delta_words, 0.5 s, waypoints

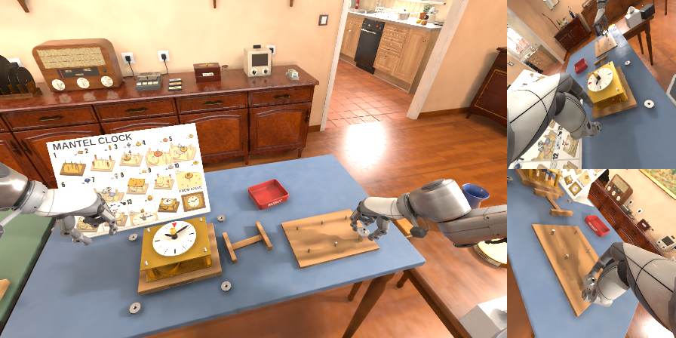R 323 587 462, -2 100 2, -72 -3 69, 17, tips 15 28 134, 17 75 135, 7 47 80, -11 43 71. L -363 478 365, 2 100 2, -85 3 -52, 21, tips 14 -24 134, 17 -77 136, 7 -47 80, -11 -44 71. Base. Camera 637, 0 61 79, 100 0 0

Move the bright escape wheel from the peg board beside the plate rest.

R up 21 close 17t501519495i502480495m500500495r500500495 L tipaway 0 open 1t500500500i500501500m500500500r500500500 B500500500
